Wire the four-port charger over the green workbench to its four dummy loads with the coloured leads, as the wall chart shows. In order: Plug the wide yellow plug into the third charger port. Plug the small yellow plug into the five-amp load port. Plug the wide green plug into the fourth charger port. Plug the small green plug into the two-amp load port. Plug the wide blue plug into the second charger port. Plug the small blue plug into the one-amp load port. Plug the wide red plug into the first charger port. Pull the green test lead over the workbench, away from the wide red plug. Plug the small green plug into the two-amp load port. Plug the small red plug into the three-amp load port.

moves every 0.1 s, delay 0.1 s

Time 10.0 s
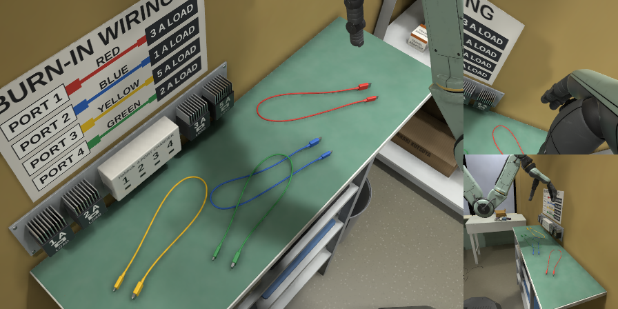C556 R543636414500600500446500584115t519487648i527625649m505626650r484626645e600648356

hold
Rm500498500
Ri497500500m500477498r500488501
Ri495500500m501448482r500451492
Ri493500499m502437455r502430465
Rm502456450r503442438
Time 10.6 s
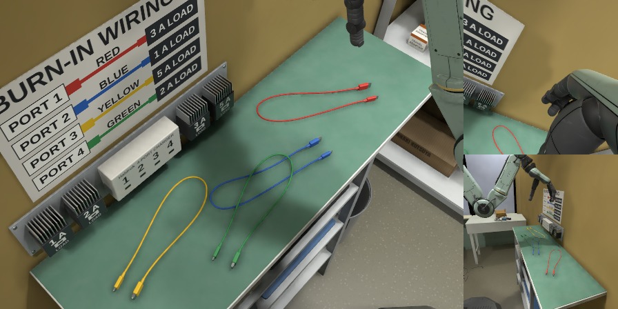C556 R543636414500600500446500584105t519487648i524625649m505597645r484605646e600648356

Rm502482466r503475446
Rr501496472
Rm500498492r500500492
Ri500501500m500499494
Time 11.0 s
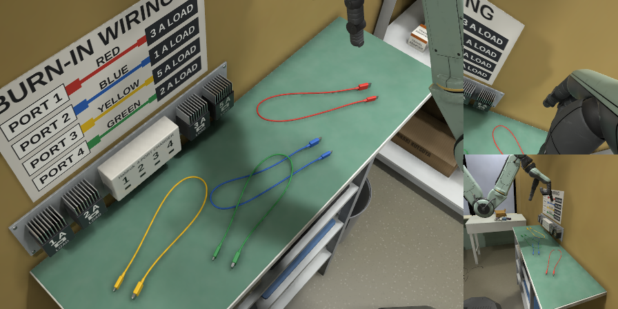C556 R543636414500600500446500584081t520487647i520621650m508553595r486549582e600648356

R505503502t500503501i500497500m500500496
R512508505t500507501i500493500
R522516510499500501500t500510501i500491500
R532523515t500511500i500491500
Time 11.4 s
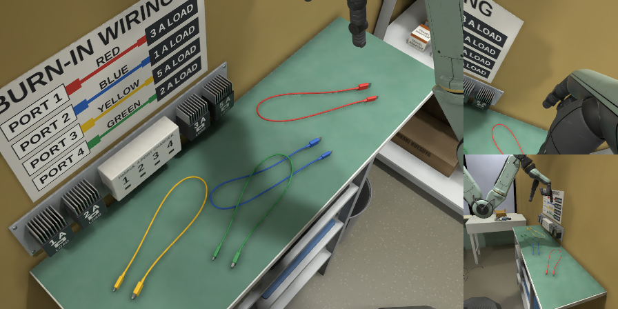C556 R545638415500600500446500584075t520490648i520616650m508552589r487548580e602649355

R539528517499501502500t500510500i500490500
R541529518498502504500t500510500i500490498
R540528518498502504500t500510500i500490492
R540528517498503505500t500510495i501490486
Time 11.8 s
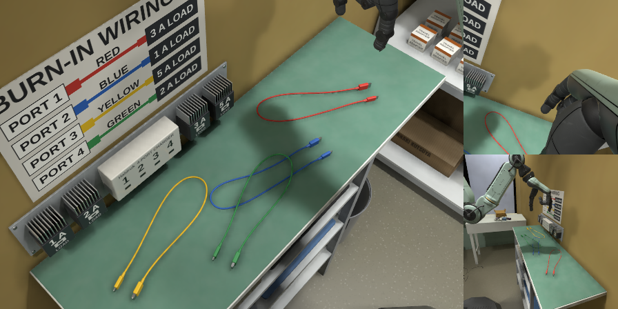C556 R561650422496600497447500585055t520504649i520603650m508553589r487548580e616654351

R540529517499504505500t501510488i502491484
R540530518499505506500t501509484i502491489
R540529518499506507500t501507486i501491495
R540529517500507507500t501508491i501491499
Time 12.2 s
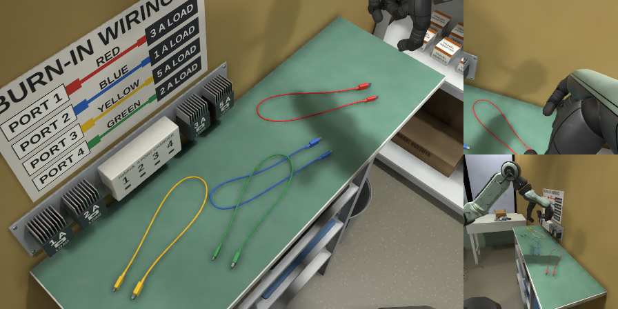C556 R578663430488599495452499587034t521518637i522589632m508553589r487548580e627657344

R540529517500508508500t501509496i501490500
R540529517500509508500t501510499i501495500
R540530517501510508500i500495500
R540530517502511508500t500506500i500497500
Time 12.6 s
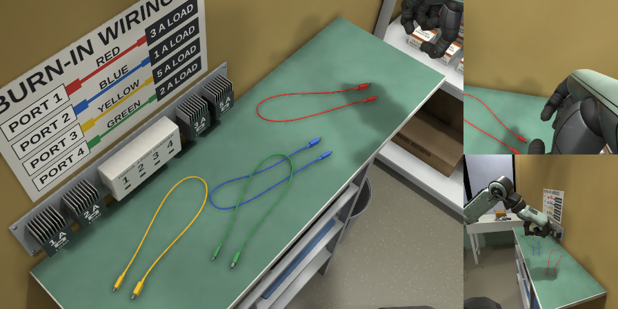C556 R596675438474597495462495593017t522529629i523578631m508553589r487548580e633659337

R540529517502512508500t500504500i500499500
R540529517502513509500t500502498i501494497m500500499r500500498
R539529517503513508500t500498500i500499500m500500501r500501500
R537527516503514507500t500501500m500500501
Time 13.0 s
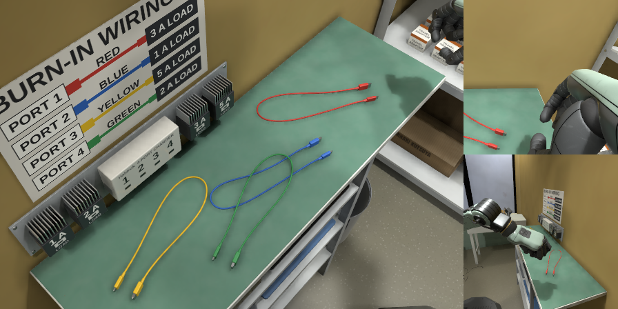C556 R613688447460592503481489597009t522535629i524575630m508553589r487548579e635659333

R529522512502512506500t500502500i500499500m500500501
R519514508502508504500t501509496i502492496m500500497r500500497
R509507505501505501500t500502500i500501500m500500499r500499500
Rm500500501
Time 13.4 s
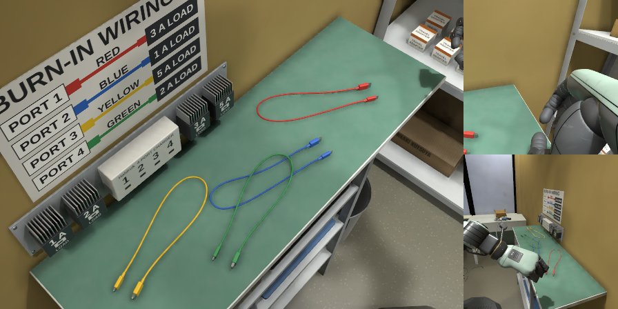C556 R626698453452587513498485599005t523538628i524571629m508552589r487549579e636659333

R500500500
Rm500500501
hold
B500500502
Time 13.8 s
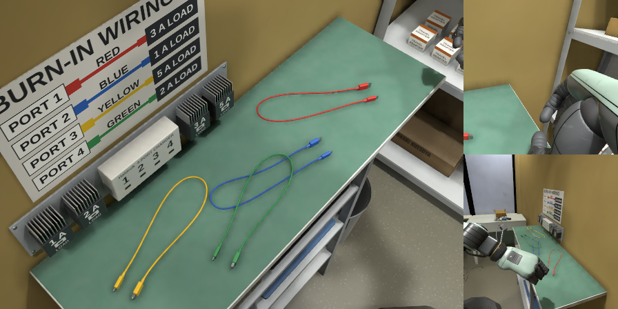C556 R627698453453587514500485599007t523538629i524575630m508552590r487548580e636659333

B500500506
B500500512
B500500518
B500500524
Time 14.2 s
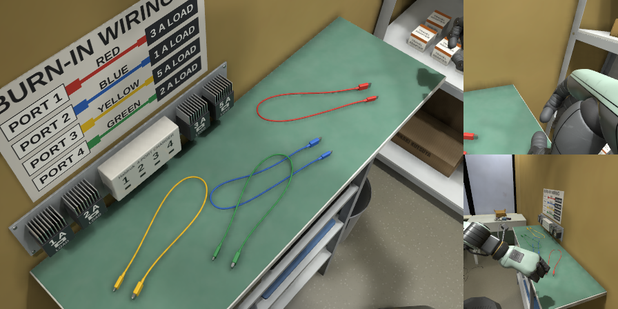C556 R623698453453587513498485599007t523538629i524575630m508552590r487548580e636659333

R499500500 B500500530
B500500535
B500500539
R499500499 B500500544
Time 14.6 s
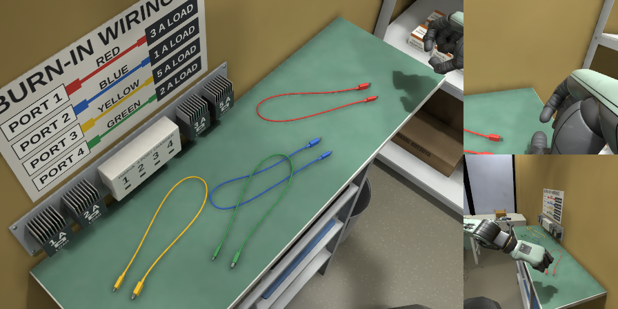C556 R609698450452587508488485598007t523538629i524575630m508552590r487548580e633659332

B500500549
B500500553
B500500556
B500500559
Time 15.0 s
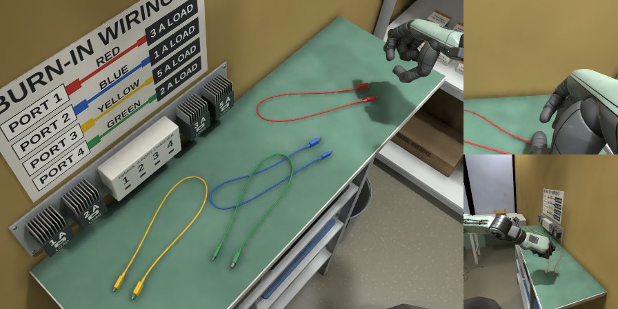C556 R587698443451587500473485595007t523538629i524575630m508552590r487548580e630659330

B500500562
B500500564
R499500500 B500500566
B500500567
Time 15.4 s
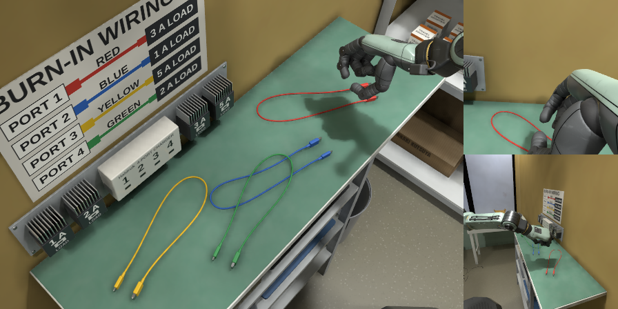C556 R562698429452587491455485588007t523538629i524575630m508552590r487548580e626659326

B500500568
B500500568
B500500568
B500500567
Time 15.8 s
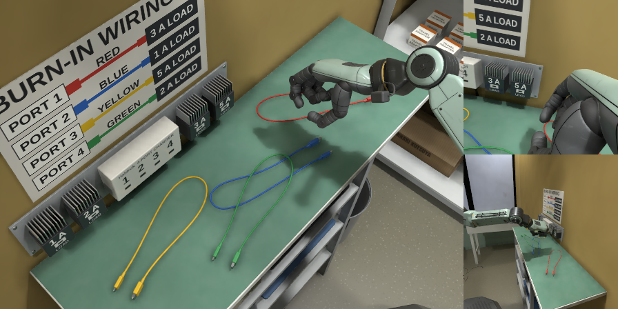C556 R537698409455587481438485577007t523538629i524575630m508552590r487548580e622659322

B500500565
B500500563
B500500561
B500500559
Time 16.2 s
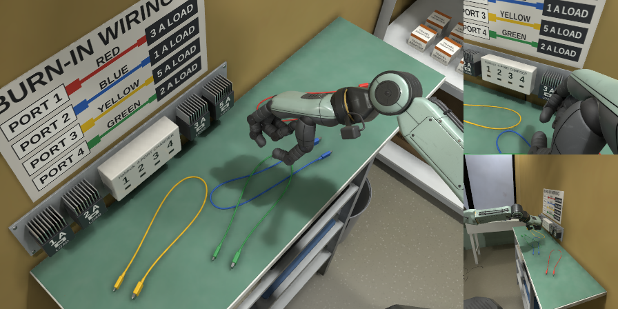C556 R519698385460587473424485563007t523538629i524575630m508552590r487548580e619659317

B500500555
B500500551
B500500547
R501500501 B500500542
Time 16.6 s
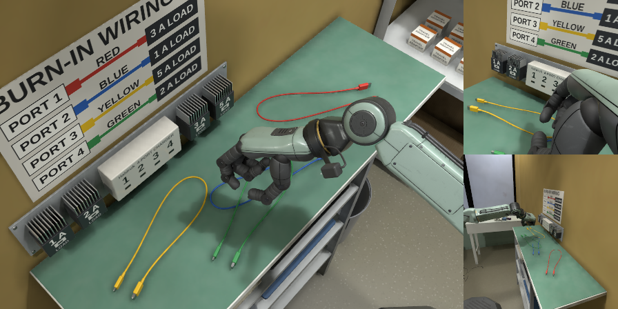C556 R508698363465587466414485549007t523538629i524575630m508552590r487548580e618659313

B500500538
B500500533
B500500527
B500500521
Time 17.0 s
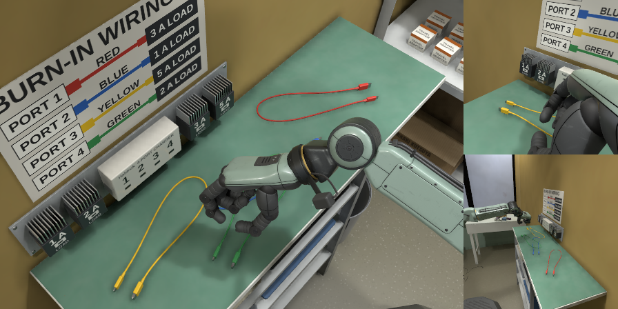C556 R502698348469587462409485539007t523538629i524575630m508552590r487548580e617659309

B500500516
R500500501 B500500510
hold
B506500501
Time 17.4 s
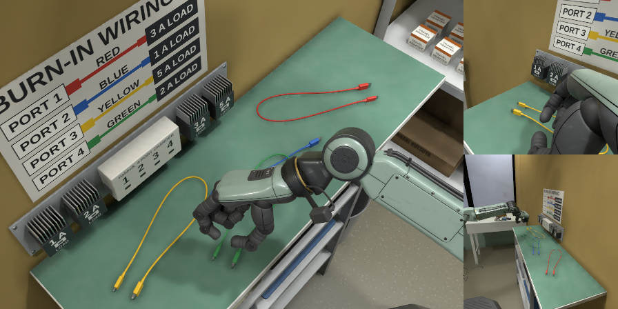C556 R501698342471587461408484535007t523538629i524575630m508552590r487548580e617659308

B518500500
B531500500
R496502499 B542500500
B548500500
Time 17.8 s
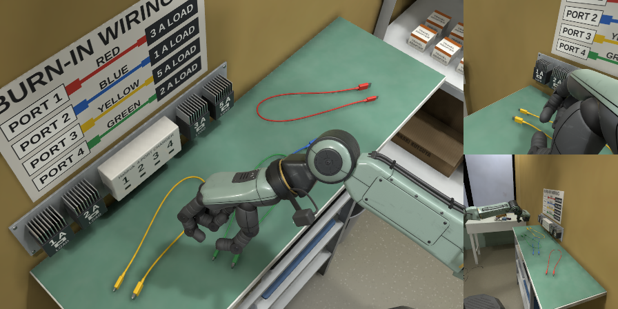C556 R492698340470587461408484535007t523538629i524575630m508552590r487548580e610659306

B550500500
B549500501
B543500501
B533500500
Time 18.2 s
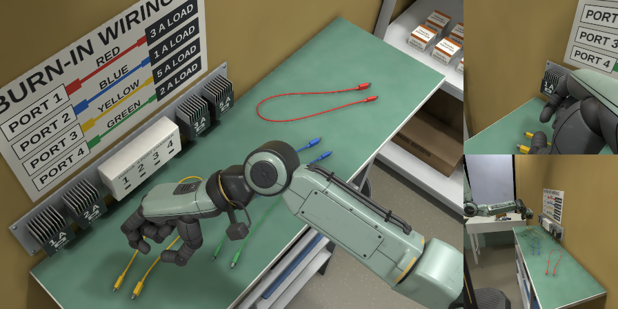C556 R470698335471587461407485535007t523538629i524575630m508552590r487548580e588659302

B521500500
hold
hold
B500500500
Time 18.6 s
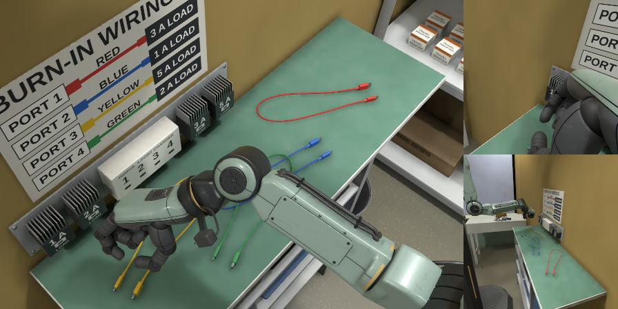C556 R462699333471587461407485535007t523538629i524575630m508552590r487548580e579659300

R501500501
R498503501
R500507503
R504509506
